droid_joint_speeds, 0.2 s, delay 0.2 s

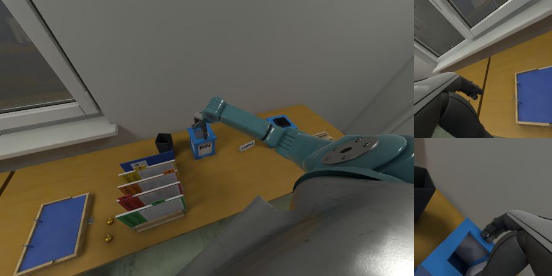R joints 32 44 -28 97 26 -70 42, 545 -359 144, 1 0 -100, 97 -26 1, 77, tips 15 -1 124, 21 92 125, 4 90 125. L joints 19 42 5 129 31 -105 35, 436 375 273, 0 0 -100, -95 -31 0, 96, tips 15 12 123, 21 -106 124, 4 -106 125. Torso joints 339. Base. Head -39 47. Camera 117 -49 655, 53 -43 -73, -63 -78 0

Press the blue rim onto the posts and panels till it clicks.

[-0.01, 0.09, 0.06, 0.25, 0.06, -0.20, 0.06, 0.49, -0.004, 0.015, 0.000, 0.000, -0.034, 0.000, 0.000, -0.020, 0.000, -0.04, 0.01, 0.05, 0.03, 0.02, 0.00, 0.00, 0.00, 0.000, 0.000, 0.000, 0.000, 0.000, 0.000, 0.000, 0.000, 0.000, 0.001, 0.000, 0.000, 0.00, 0.00, 0.00]
